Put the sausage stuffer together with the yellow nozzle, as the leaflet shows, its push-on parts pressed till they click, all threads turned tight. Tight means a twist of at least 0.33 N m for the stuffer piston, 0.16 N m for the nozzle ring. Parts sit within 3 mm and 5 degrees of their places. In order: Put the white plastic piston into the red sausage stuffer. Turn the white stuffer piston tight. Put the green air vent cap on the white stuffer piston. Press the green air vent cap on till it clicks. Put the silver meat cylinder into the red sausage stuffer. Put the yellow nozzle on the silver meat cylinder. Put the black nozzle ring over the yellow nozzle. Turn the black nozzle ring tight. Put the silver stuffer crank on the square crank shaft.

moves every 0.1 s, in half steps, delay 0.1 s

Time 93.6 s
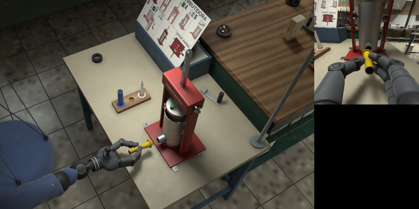C555 R490832421586514549549501413005t500486676i515513678m485514678e360754313

R519502510509504483500e525544534
R513498511505502492500
hold
R498498502502502498500
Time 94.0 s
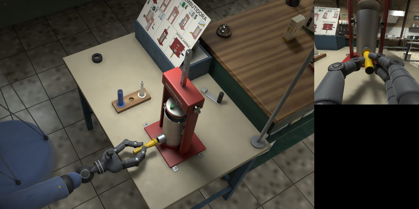C555 R494833422588499548548501412005t500486676i515514678m485514678e364763319

hold
hold
hold
hold
hold
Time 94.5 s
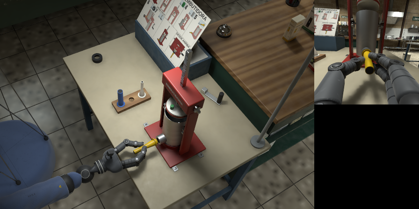C555 R494833423588498547547501412005t500486676i515513678m485514678e364764320

R498498504
hold
hold
R506496503498498500500
R513496507498498502500
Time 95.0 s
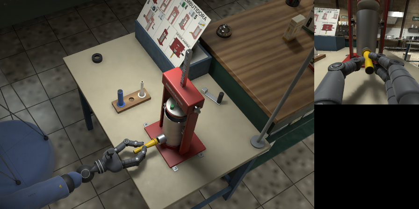C555 R494833423588498547547501412005t500486676i515513678m485514678e365764320

R515496511
R515496513
R517496515
R517496513
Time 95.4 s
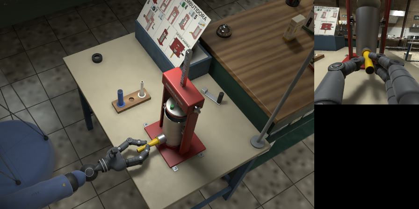C555 R498833425588499548548501412005t500486676i515514678m485514678e367764321

R515494509
hold
hold
R513494507t500509496i500492497m500492497
Rt500499500i500499500m500499500
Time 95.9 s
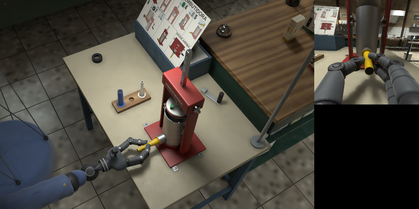C555 R498833425588499548548501412005t500486676i515513677m485513678e367765322

Rt500499500i500501500m500502500
Rt500498500i500503500m500503500
Rt500498500i500505500m500505500
Rt500493500i500509500m500509500
